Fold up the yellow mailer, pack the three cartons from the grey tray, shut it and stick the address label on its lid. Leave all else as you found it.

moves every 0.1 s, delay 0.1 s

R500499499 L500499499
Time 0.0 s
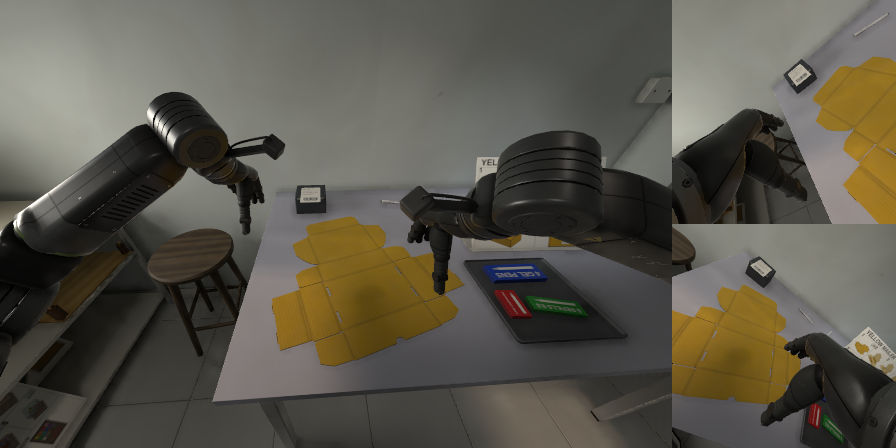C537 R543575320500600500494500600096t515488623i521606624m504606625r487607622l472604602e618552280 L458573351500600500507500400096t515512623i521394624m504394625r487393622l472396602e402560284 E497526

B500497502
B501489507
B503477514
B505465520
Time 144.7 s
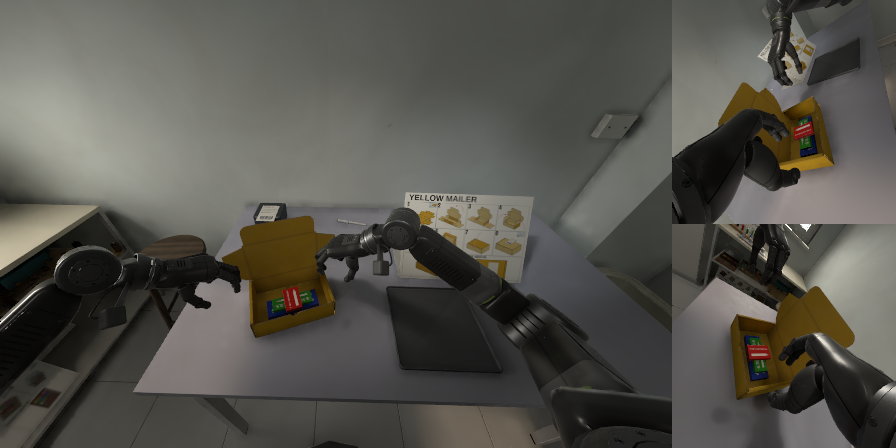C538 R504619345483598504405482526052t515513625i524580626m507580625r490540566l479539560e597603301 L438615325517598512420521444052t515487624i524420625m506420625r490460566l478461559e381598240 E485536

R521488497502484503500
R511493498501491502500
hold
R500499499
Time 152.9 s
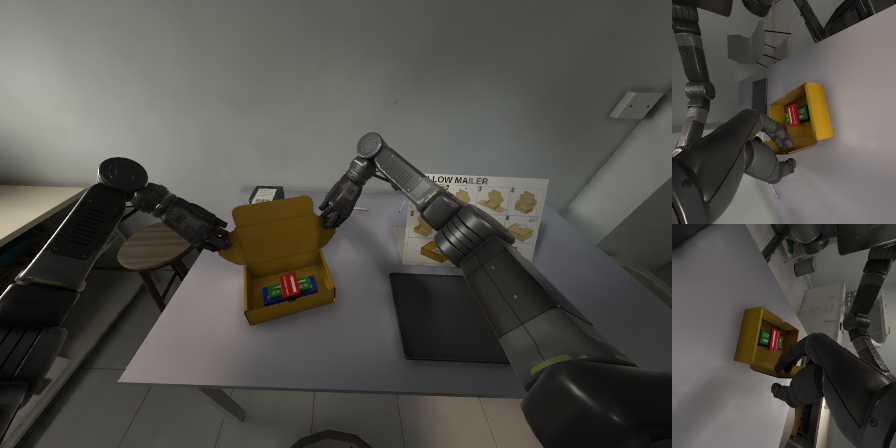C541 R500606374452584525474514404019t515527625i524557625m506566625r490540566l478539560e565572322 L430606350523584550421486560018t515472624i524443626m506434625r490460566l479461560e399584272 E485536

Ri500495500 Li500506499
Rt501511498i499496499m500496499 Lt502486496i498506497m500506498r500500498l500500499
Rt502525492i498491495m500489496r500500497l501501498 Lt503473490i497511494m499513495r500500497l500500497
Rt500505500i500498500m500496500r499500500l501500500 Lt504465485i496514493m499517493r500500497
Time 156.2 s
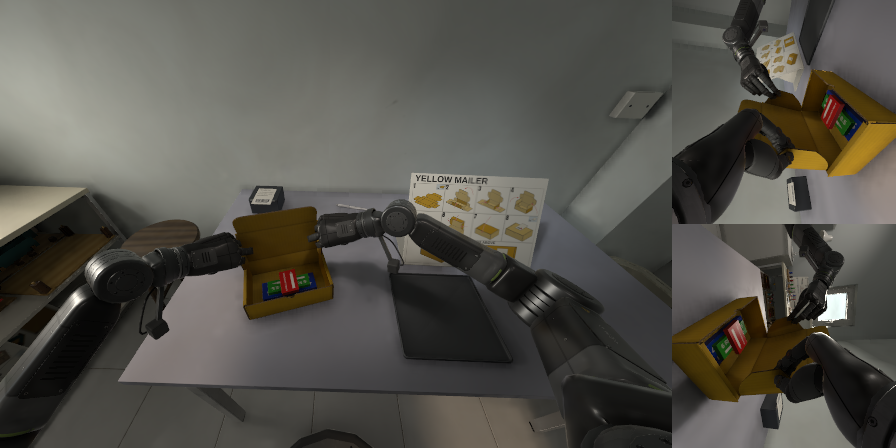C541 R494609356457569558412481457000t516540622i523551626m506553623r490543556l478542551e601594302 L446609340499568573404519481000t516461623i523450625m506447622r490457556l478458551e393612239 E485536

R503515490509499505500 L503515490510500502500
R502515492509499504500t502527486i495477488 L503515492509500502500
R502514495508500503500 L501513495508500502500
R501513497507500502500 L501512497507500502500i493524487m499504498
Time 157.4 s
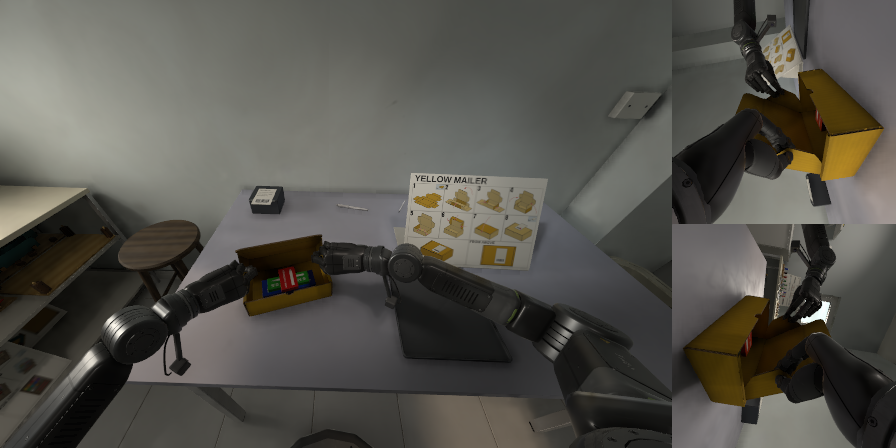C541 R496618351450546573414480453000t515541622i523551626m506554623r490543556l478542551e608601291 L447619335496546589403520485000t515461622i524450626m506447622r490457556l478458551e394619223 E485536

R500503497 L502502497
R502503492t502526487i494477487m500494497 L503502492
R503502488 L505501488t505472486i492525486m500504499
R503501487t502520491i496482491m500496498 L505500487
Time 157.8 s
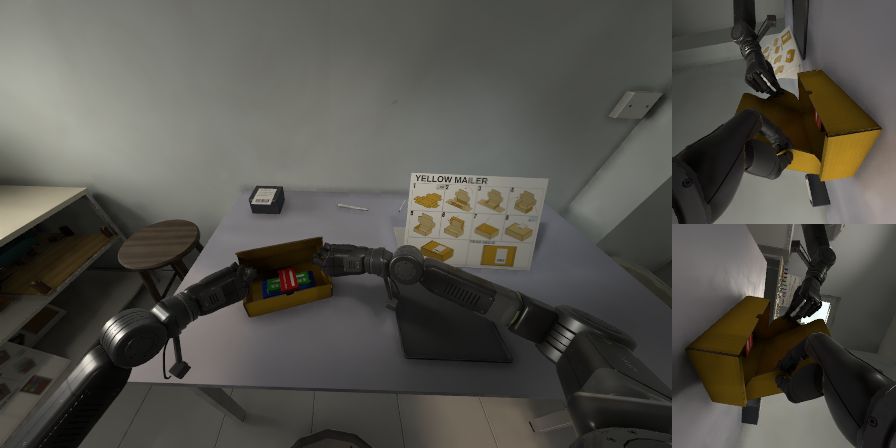C541 R497619349450546573414480454000t515540622i523551625m506554623r490543556l478542551e609601290 L448619333495546588403520485000t515461622i524450626m506447622r490457556l478458551e395619221 E485536

R501501490t500507498i498494498m499499500
Rt500499500i500501500m499500500 L502501496
Ri500501500m500501500
Rt500499500i500502500m500502500
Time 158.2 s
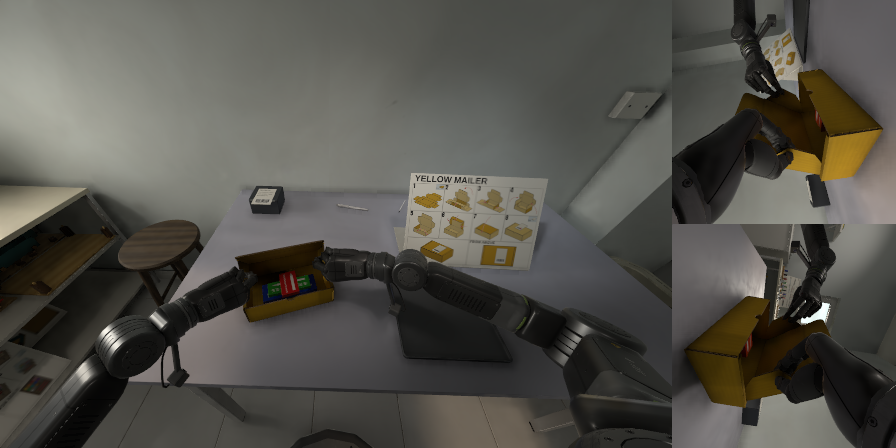C541 R497619346450546573414480453000t515538623i523552626m505554623r490543556l478542551e610601288 L449619331495546589403520485000t516461622i524450626m506447623r490457556l478458551e394620219 E485536

Rt501499500i500503500m500503500
Rt501495500i500507500m500507501r500499501l500499501
Rt501489501i500515501m500511502r500500503l501498504
Rt501487501i500512500m501508502r500499504l500499503
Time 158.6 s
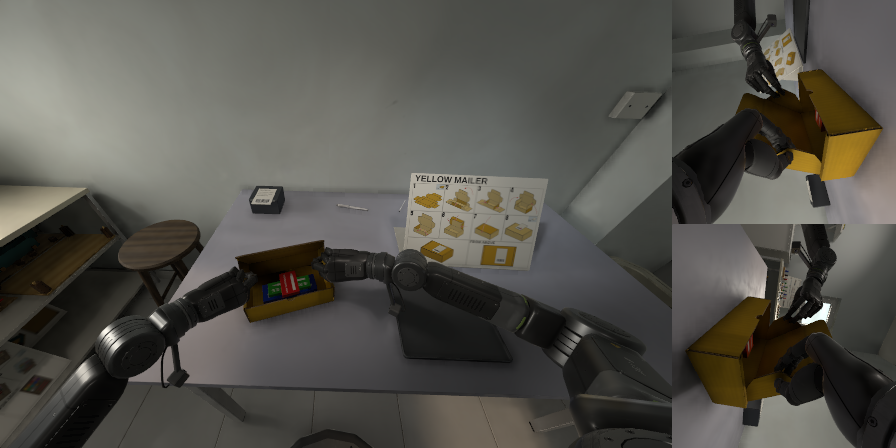C541 R497619346450547573414481453009t514534623i523557626m506559623r490542557l478542551e610601288 L449619330496546589403520485000t515461622i524450625m506447623r490457556l478458551e395619219 E485536

Rt501489501r500497505l501498505
Rt501493500i501501499m500502500r500498506l500500503
Rt500501500m500501500l500500503
Rt500505500r500501503l500500502
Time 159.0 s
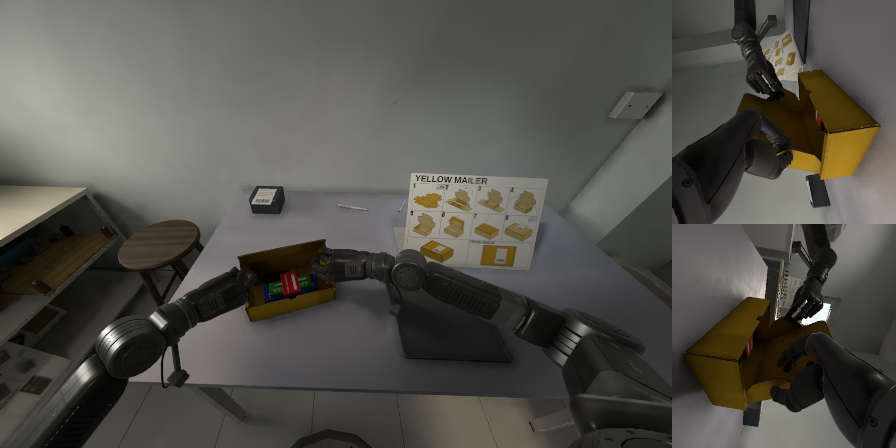C541 R497619346450547573414481453030t515521624i523567625m506566625r490540563l478540557e610601288 L449619330496546589403520485000t515461622i524451625m506446623r490457556l478458551e395619219 E485536

Rr500500502 Li492525485m500504498
hold
Rl501500501
R502497499499500501500t500497500i500504500m500504500
R511486492496501502500t500494500i500506500m500506500
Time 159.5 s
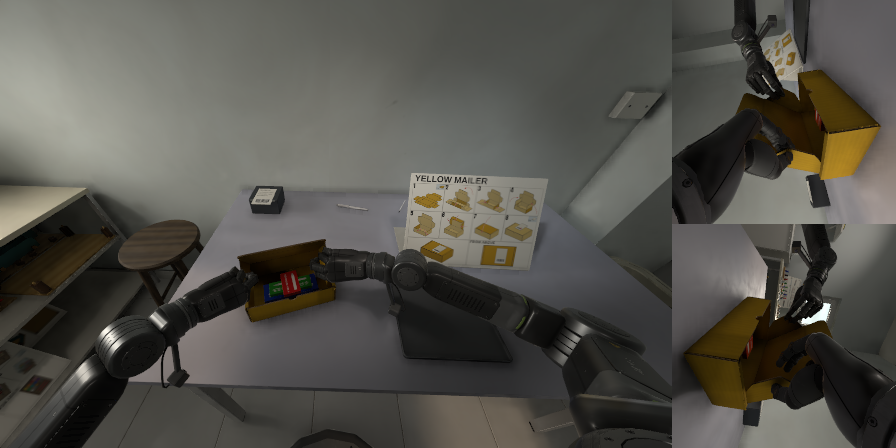C541 R497619346450547573414481453025t515526624i524566625m506567625r490540566l478540559e610601288 L449619330496546589403520485000t515461622i524451625m506446623r490457556l478458551e394619219 E485536

R520475486492502503500t500495500i500505500l500499501
R524473486487504502500t500498500
R521480492483506502500
R518485496481507502500
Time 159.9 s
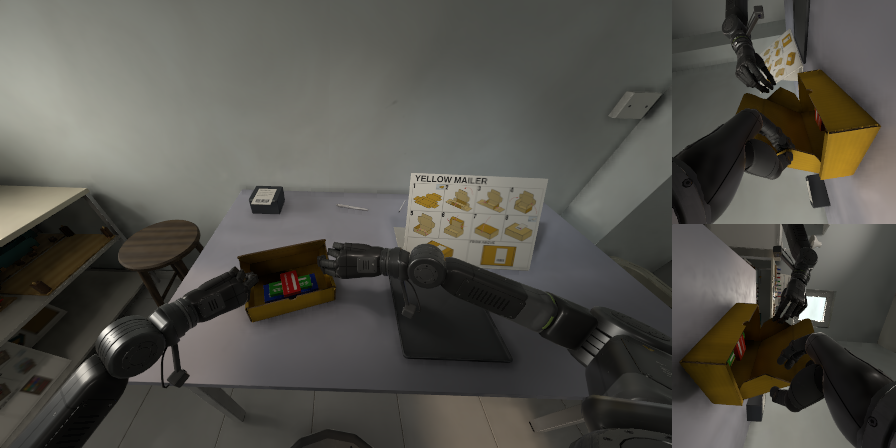C541 R504612342451554569413473459036t515521624i524572625m506572625r490540566l478539560e616595286 L449619330496546589403520485000t515461622i524451625m506446623r490457556l478458551e394620219 E485536

R517487498481508502500 Li492526485
R516486498481507502500e511481497
R514486498481508502500 L500501500
R510485497481508502500
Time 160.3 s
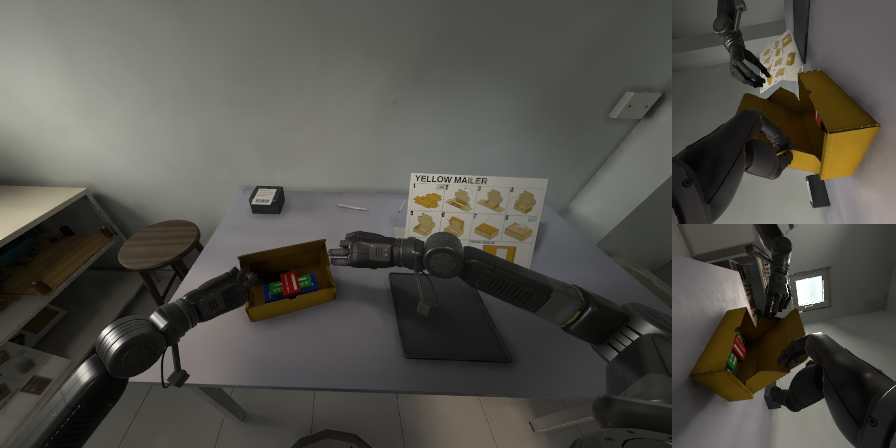C541 R511607341456569558410463476036t515522624i524572625m506572625r490540566l478539560e621589284 L449619330496546589403520485000t515461622i523451625m506446623r490457556l478458551e394620219 E485536

R506486496482508502500
R500484496484511503500
R494483495487514504500
R488482494489516505500 Lt506473487i492527484m500503499
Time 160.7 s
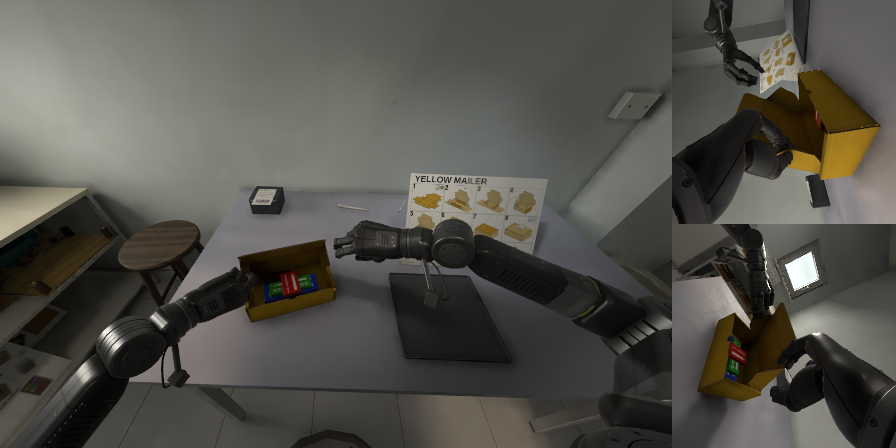C541 R513603339460579546410457496036t515522624i524572625m506572625r490540566l478539560e622585285 L449619331496546589403520485000t515461622i523451625m506446623r490457556l478458551e394620219 E485536

R484481493489517505500
R482480494489518505500
R480480494489518505500
R479480494490517505500
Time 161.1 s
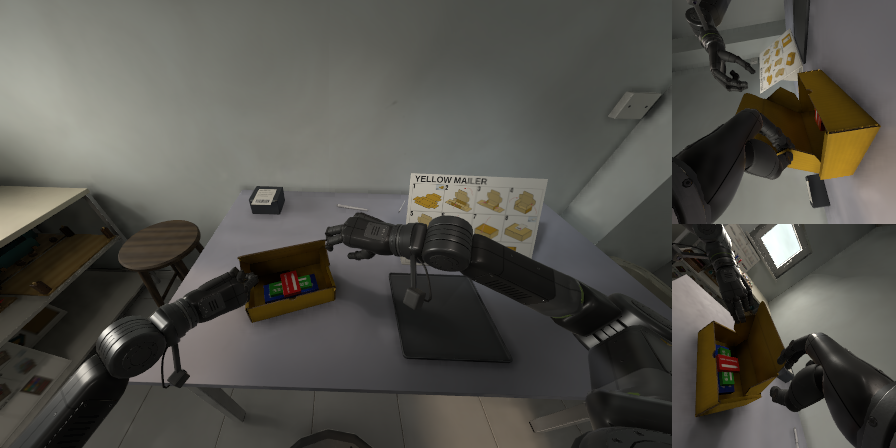C541 R507596336465583543415453522036t515522624i524572625m506572625r490540566l478539560e617590289 L449619331496546588403520485000t515461622i523451625m506446623r490457556l478458551e394620219 E485536

R479481493490517505500
R479483493490517505500
R477485494489518505500
R475489494491518506500
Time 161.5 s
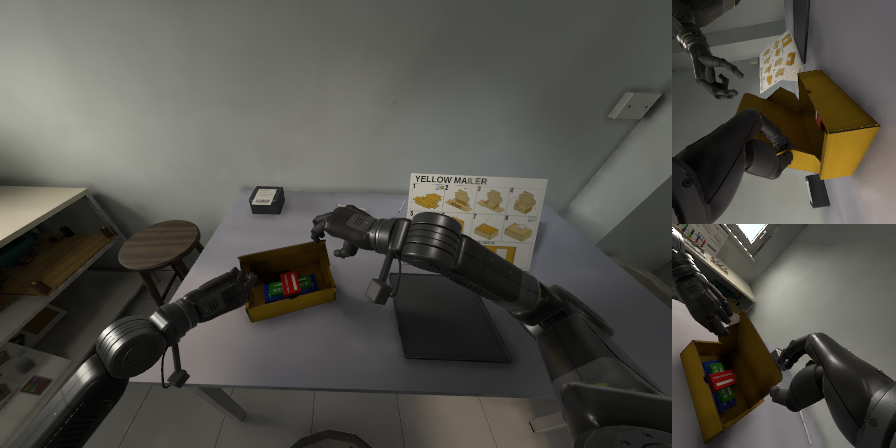C541 R500589334469586539426452546036t515522624i524572625m506572625r490540566l478539560e603598298 L449619330496546588403520485000t515461622i523451625m506446623r490457556l478458551e395620219 E485536

R473492494493518507500
R472497494494518507500
R471499494494518508500
R469501494494518508500
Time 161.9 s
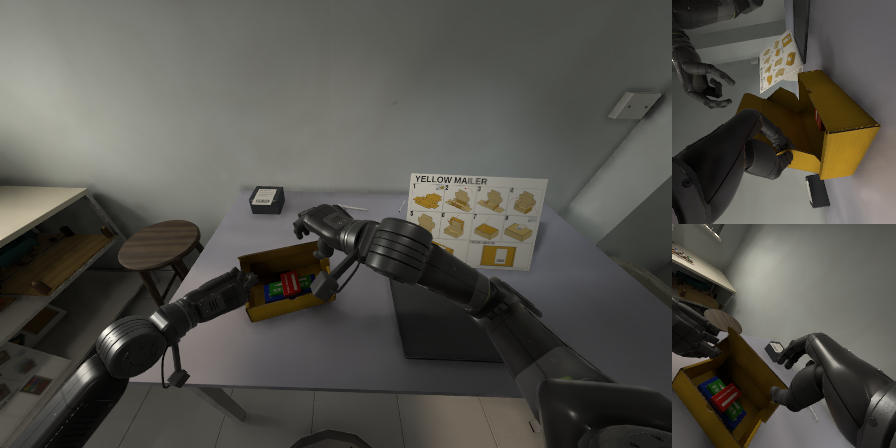C541 R490587332470588537443452567036t515522624i524572625m506572625r490540566l478539560e584603306 L449619330496546588403520485000t515461622i523451625m506446623r490457556l478458551e395620219 E485536

R469502494495518508500
R469502494495518507500
R471502495495518507500e449503501
R481501496497512505500e466500501
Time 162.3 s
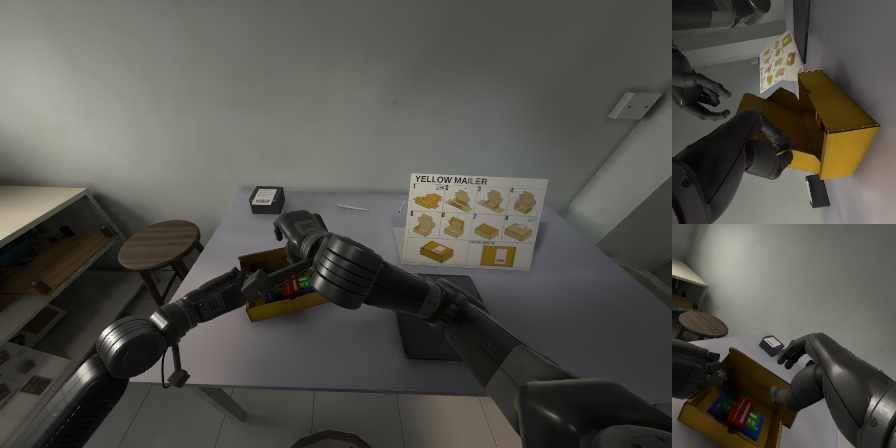C541 R478588329469587538466453581036t515522624i524572625m506572625r490540566l478539560e563608308 L449619330496546588403520485000t515461622i523451625m506446623r490457556l478458551e395620219 E485536

Re486499501
R500500500500501500500
hold
R501499500
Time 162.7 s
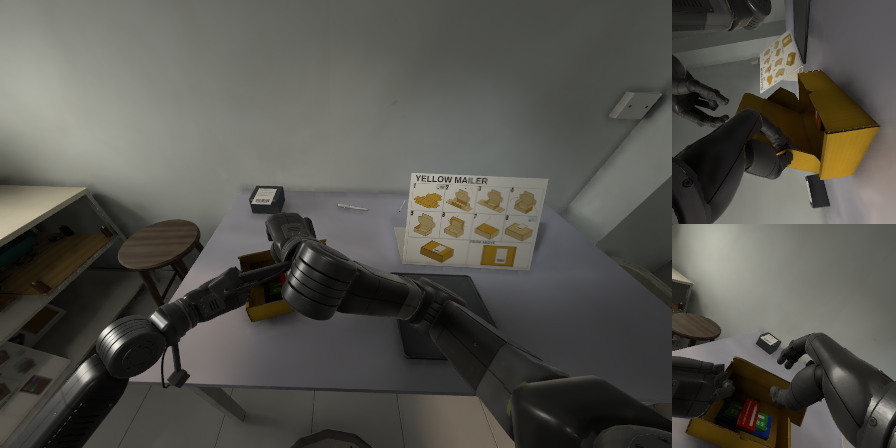C541 R474588329470587539474453584036t515522624i524572625m506572625r490540566l478539560e554607308 L449619330496546588403520485000t515460622i523451625m506446623r490457556l478458551e395620219 E485536

R501503502t500505500i500494500m500495500
R501509507499499500500t500510500i500490500m500489500 Lt507474488i492527483
R500516512t500508499i499496499m500497499r500500499l501500499
R500518515t499500500i500499500m500499500r500500501l501500500
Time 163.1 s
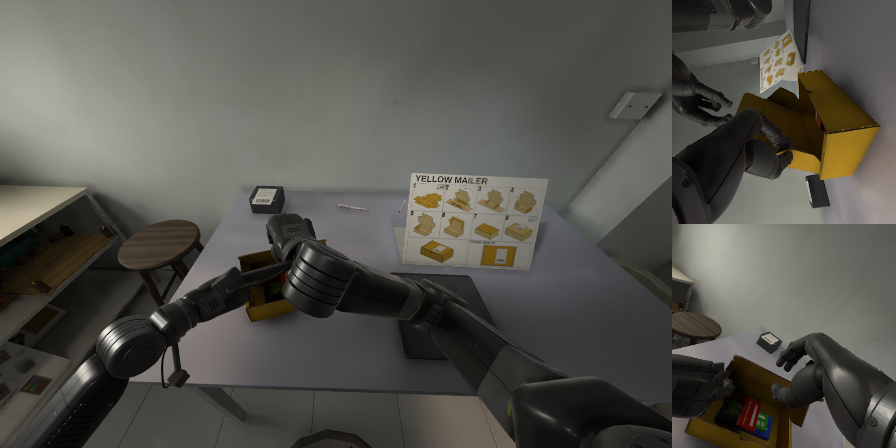C541 R474590330470587538473454585023t515528624i524565625m506566625r490540566l478539560e555608308 L449619330496546589403520485000t515461622i523451625m506446623r490457556l478458551e395620219 E485536

R500515512t500502500i500497500m500497500r500500501
Rt500501501i500497501m500497501
Ri500496500m500496500
R501499500500500500500t500506499i499496499m500497499r500500499
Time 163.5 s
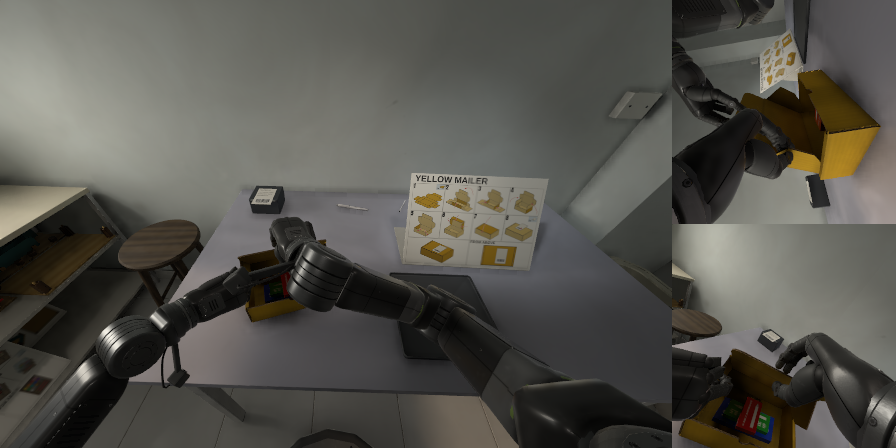C541 R474595334470587538473454585018t515530624i524563626m506563625r490540567l479539560e559610306 L449619330496546589403520485000t515461623i523451625m506446623r490457556l478458551e395620219 E485536

Rt501516495i499491497m500492497r500500497l500500498
Rt500504500i500495500m500496500r500500499l500501500
Rt500500501m500497501l500500501
Rt499492502i501505501m500498501r500500501l500500501
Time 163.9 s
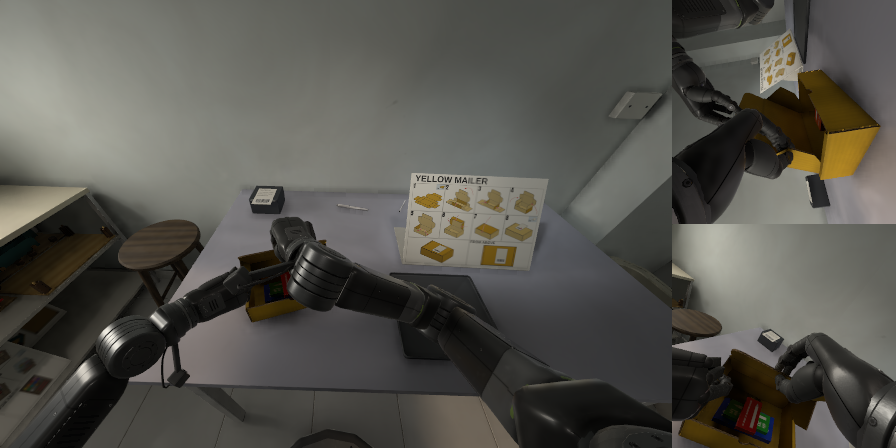C541 R474595334470588538473454585004t516539623i523557625m506558624r490540565l479539559e559610306 L449619330496546589403520485000t515461623i523451625m506446623r490457556l478458551e395620219 E485536

Rm500496501
Ri500504500m500498500
Rt501514496i499491498m499495497r500500499l500500499
Rt503528489i497484495m499490493r500500497l501500497
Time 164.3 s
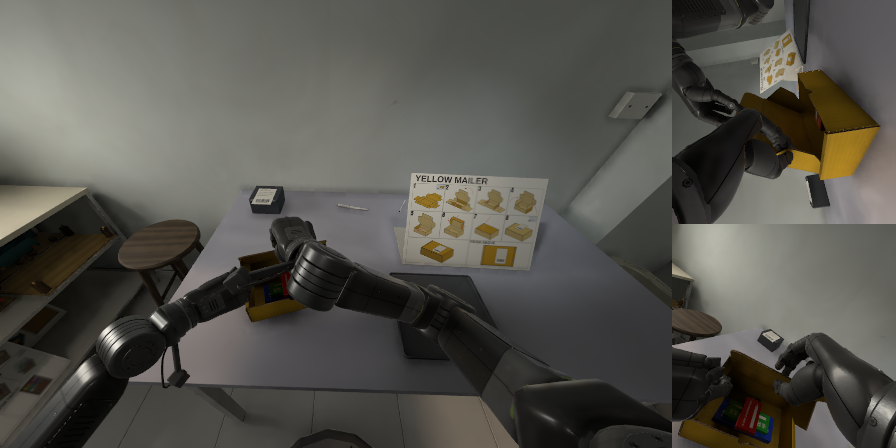C541 R474595334470588538473454585011t515533624i524561625m506556625r490540566l479539560e559610306 L449619330496546588403520485000t515461623i523451625m506446623r490457556l478458551e395620219 E485536

Rt505534484i497481493m499485491
Rt504528486r500500497
Rr500500497l501500497
hold
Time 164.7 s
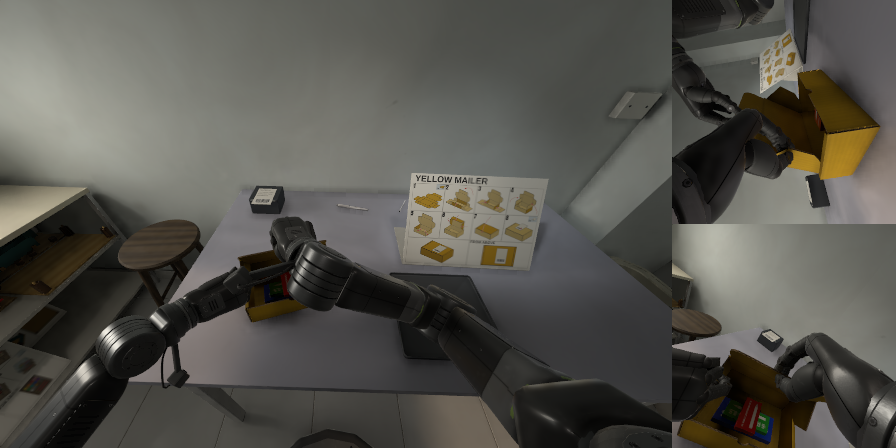C541 R474595334470587538473454585000t516541622i524554624m509555624r490540562l479539557e559610306 L449619330496546588403520485000t515461623i523451625m506446623r490457556l478458551e395620219 E485536

Rm496485492r500500497
Rr500501497l500500498
Lt504486495i496515493m500502499
Lt500501500i500501500m500501500
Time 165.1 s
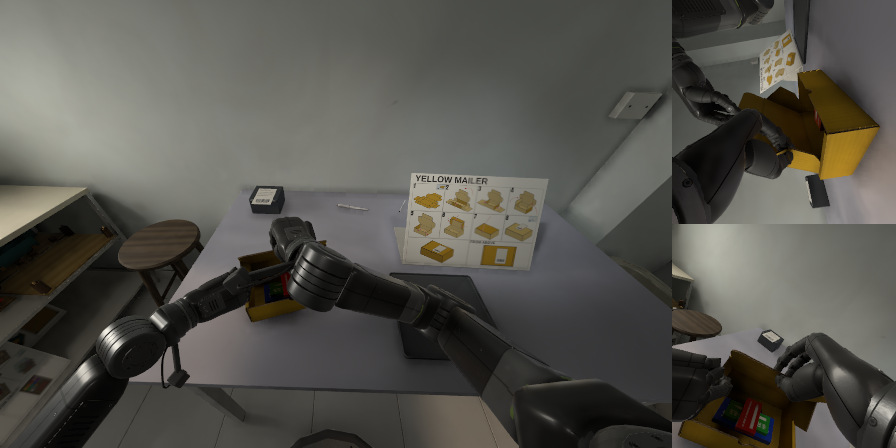C541 R474595334470587538473454585000t515541622i524553624m501554624r490540559l479539554e559610306 L449619330496547588403520485000t515460623i523450625m506446623r490457556l478458551e395620219 E485536

Rt505528485m504486492r500501498l500501498 Li500499500m500499500
Lt500502500i501499500m500498500
Lt500502500i500498500m500498500
Rt504528485m504485491r499501499l500501499 Lt501502500i501494501m500497500
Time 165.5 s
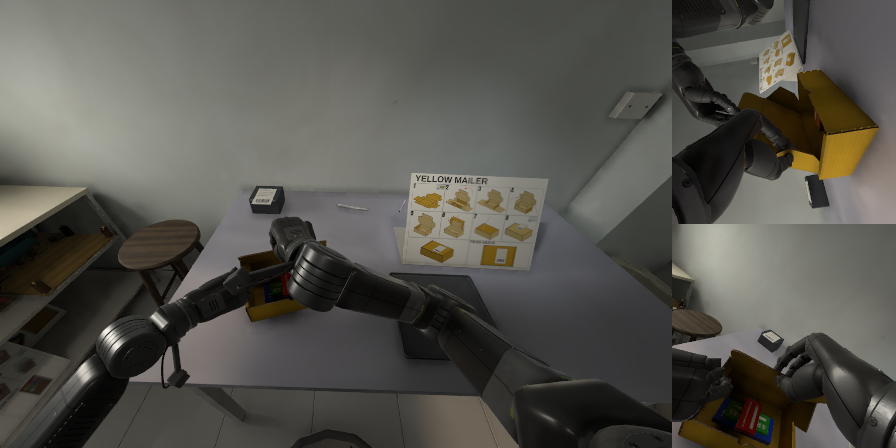C541 R474595334470587538473454584000t515541622i524553624m501554624r490541557l479540552e559610306 L449619330496547588403520485002t515463623i523449626m507444623r490457556l478458551e395620219 E485536

Lt501509501i501486499m500491501r500502504l501502502
Lt501512501i501481498m500490501l500501503
Rt502527485i496486493m498487493r500502499l500501500 Lt500508501i500485498m500493501r500502507l501502506
Lt499503501i500494500m500497501l500501504
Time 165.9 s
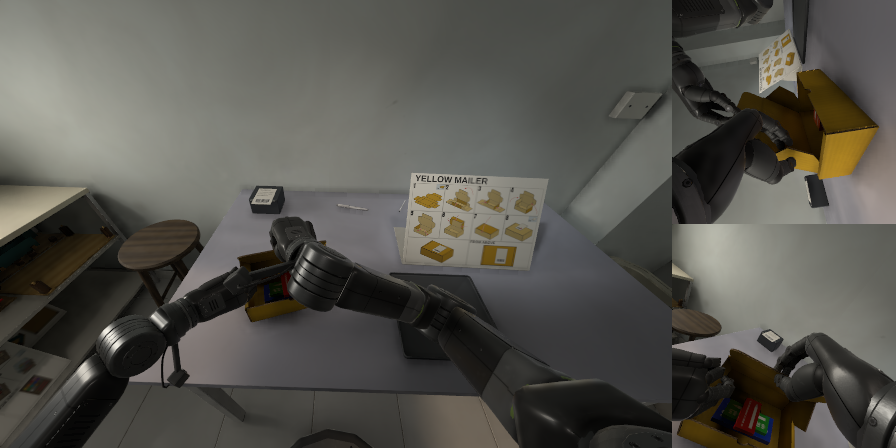C541 R474595334470587538473454585000t517541622i525554624m508554624r490542556l478541551e559610306 L449619330496547588403520485022t516472624i524435625m507435624r490459559l478459553e395619219 E485536

Lr500500503
R501500500t503528485i496487494m503486492 Lr500500502l500500502
Lr500500502
Lr500500502
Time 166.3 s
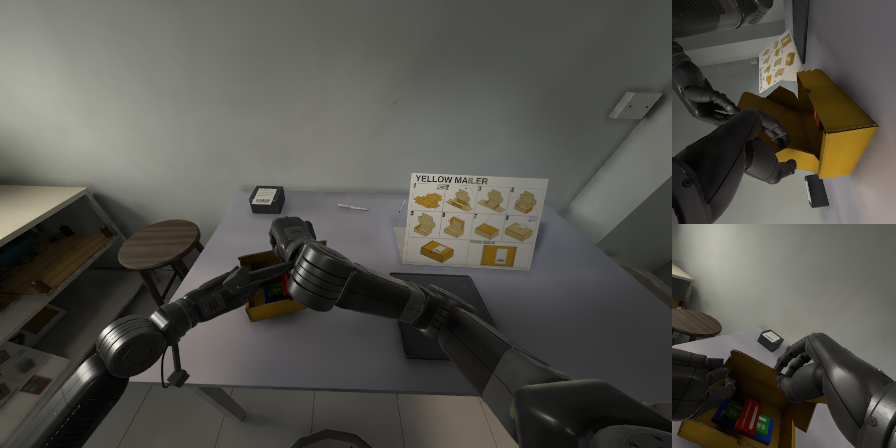C541 R474595334470587538473454585000t515541622i525553624m503554624r490543555l478542551e559610306 L449619330496547588403520485025t515474625i524433626m507433625r490459564l478460557e395619219 E485536

Lr500500502l500500501
Ri496486493m500487493
L496493495499501499500t500505500i500495500m500495500
L487483485496503496500t500510500i500490500m500489500l501501501
L476480481491503493500t500515500i500485500m500484500
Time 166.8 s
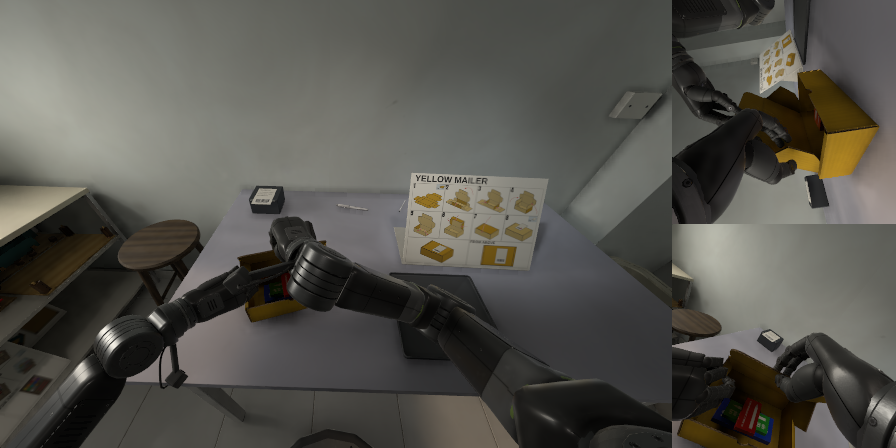C541 R474595334470587538473454585000t516541622i525553624m505554623r490543555l478542551e559610306 L448618329497548588403520485030t515476625i524430626m507431625r490459566l478460559e394619219 E485536

L466487483485502491500t500518500i500483500m500483500
L464495492481500492500t500515500i500486500m500486500e478472496
L466496501479499493500
L476494513479498495500
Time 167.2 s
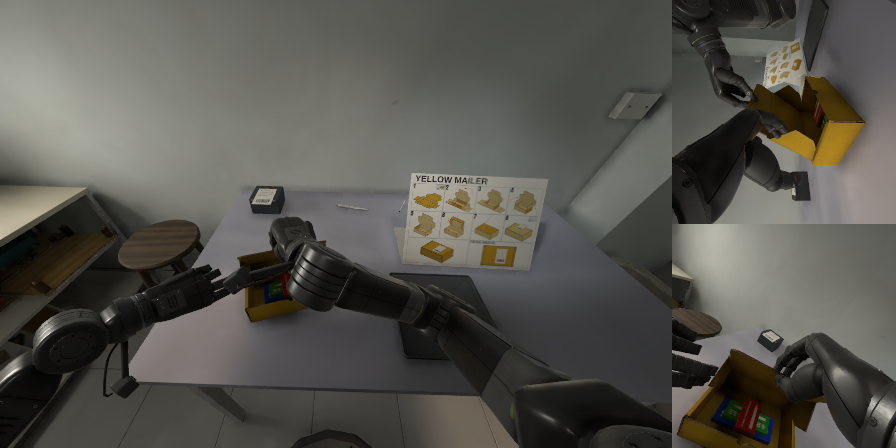C541 R474595334470587538473454585000t516541622i525553624m505554623r490543555l478542551e559610306 L437615324504564577406528482068t515495625i524411626m507411625r490459566l479461560e384607215 E485536

L485490526479498498500
L492488537478498500500
L497486543478499501500
L500487544478499501500
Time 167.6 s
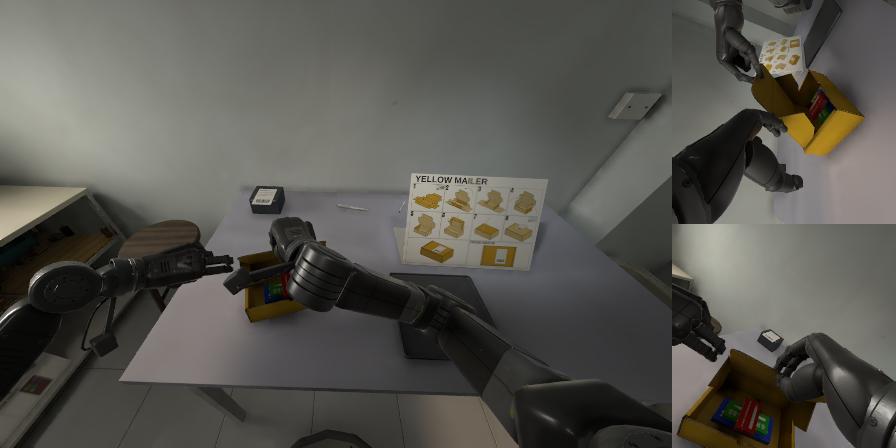C541 R474595334470587538473454585000t516541622i525553624m505554623r490543555l478542551e559610306 L431612333505582557407525473073t515497625i524410626m507409625r490459566l479461560e383603229 E485536

L505488543479499501500
Rt501528485i495485493m500488494 L515493541480499502500
L529501539481499504500
L541508538482500506500
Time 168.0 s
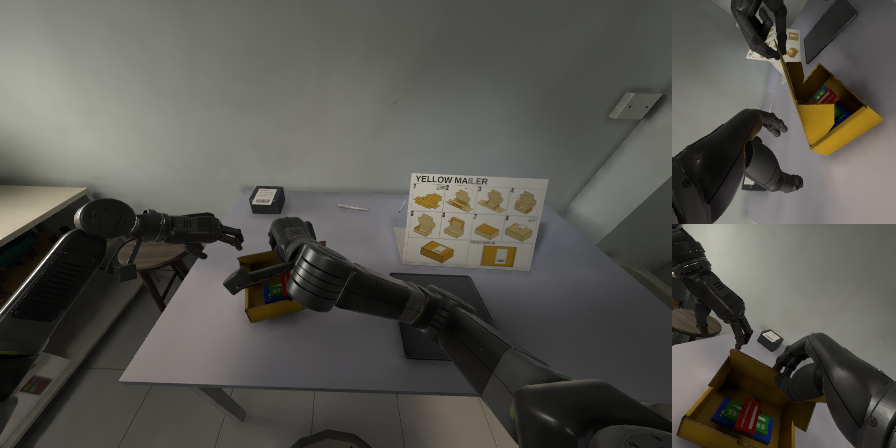C541 R474595334470587538473454585000t517541622i527553624m507554623r490543555l478542551e559610306 L433610348504595532407515467073t515497625i524410626m507409625r490459566l479461560e390596255 E485536

Ri492485492m498490495 L548512537483501507500
L549513536484501506500
L546514533485500506500
L542516529487500505500
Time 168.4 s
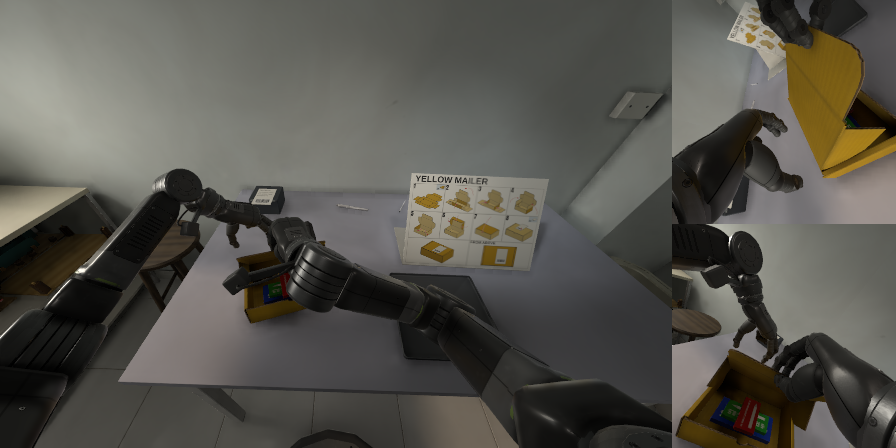C541 R474595334470587538474454585000t517541622i528552624m507554624r490543555l478542551e559610305 L449615361497600510406500466073t515497625i524410626m507409625r490459566l479461560e407587277 E485536

L532527520490500504500
L521538511494500503500
Ri491484492 L510541500
L505533493
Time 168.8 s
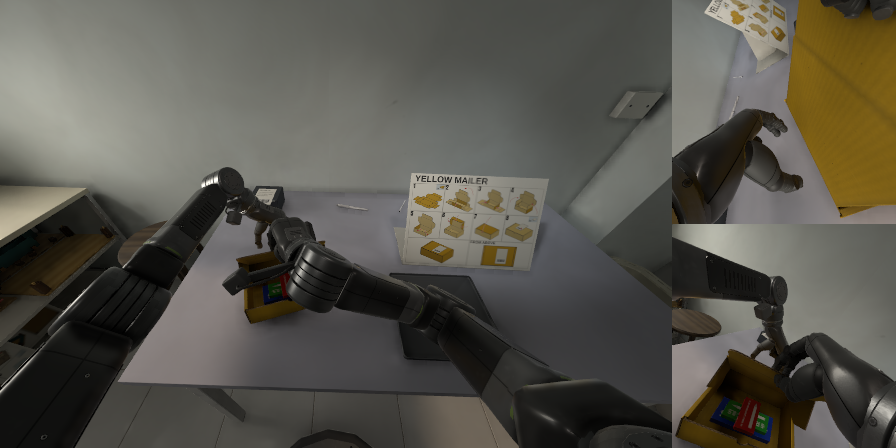C541 R474595334470587538474454585000t517541622i528552624m507554624r490543555l478542551e558610305 L460626368492600496406491467073t515497625i524410626m507409625r490459566l479461560e427580289 E485536

L502519493
hold
Rt501529484i491483491
hold
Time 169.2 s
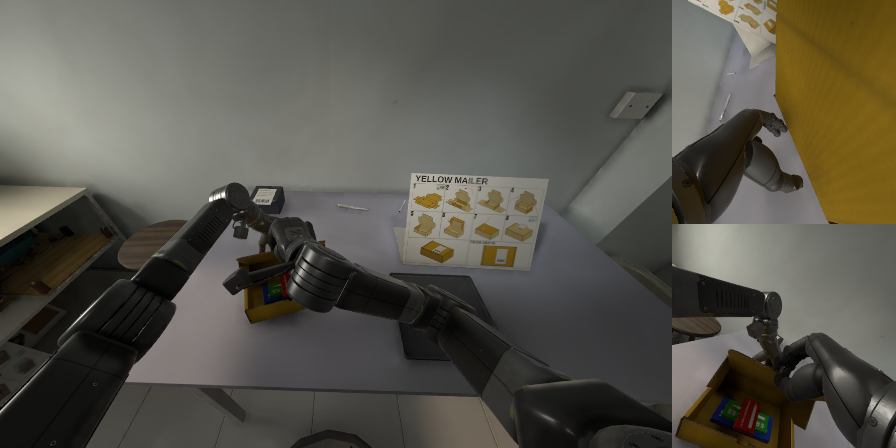C541 R474595334470587538474454585000t517541622i528552624m507554624r490543555l478542551e558610305 L461633366492600497406491466073t515497625i524410626m507409625r490459566l479461560e428585287 E485536

hold
Rt502528485i495484492e505493505
Re511482513
Re515473518
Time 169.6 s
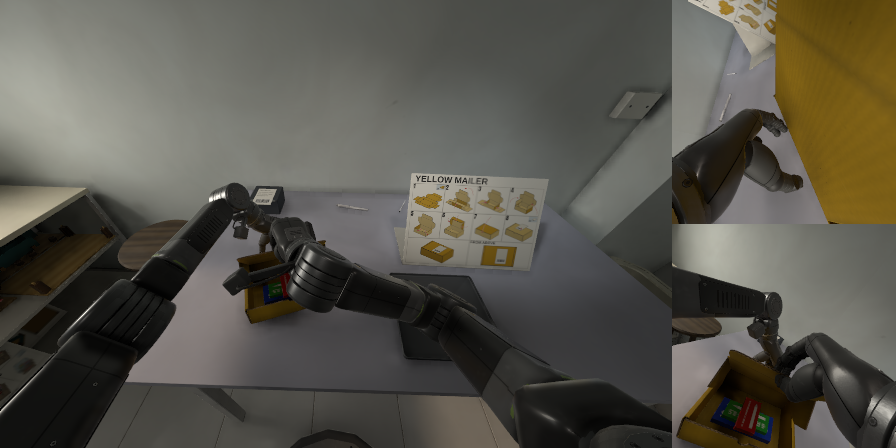C541 R474595334470587538473454585000t516541622i526552624m507554624r490543555l478542551e559610306 L461633366492600497406491466073t515497625i524410626m507409625r490459566l479461560e428585287 E485536

Ri492483491e515470519
Re512473515
hold
Ri498485493m498490495
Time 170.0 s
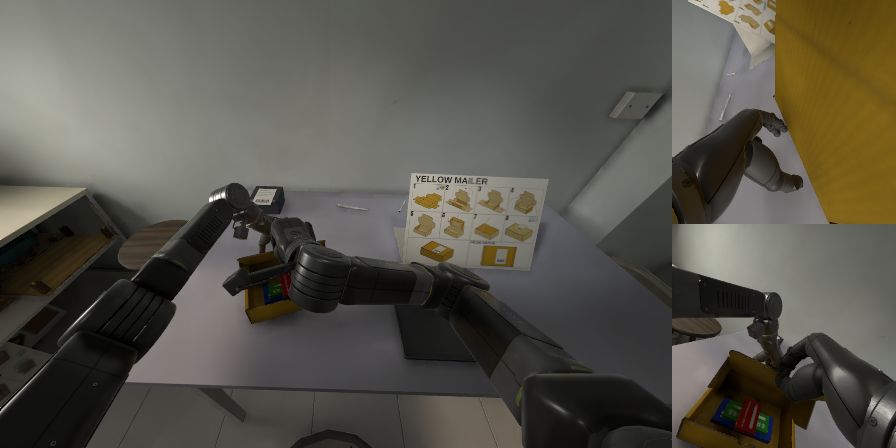C541 R474595334470587538473454585000t515541622i521553624m507554624r490543555l478542551e564600312 L461633366492600497406491466073t515497625i524410626m507409625r490459566l479461560e428585287 E485536

hold
hold
Ri494484491m499489494
hold
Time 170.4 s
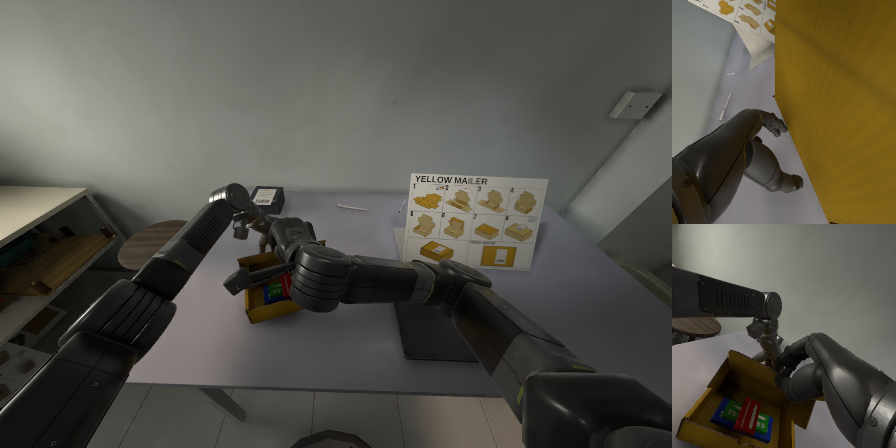C541 R474595334470587538474454585000t516541622i527552624m506554624r490543555l478542551e564598313 L461633366492600497406491466073t515497625i524410626m507409625r490459566l479461560e428585287 E485536

R500500498505500501500
R500501498511500503500i499486494
R501502497516499505500
R501502497518499506500e514509493
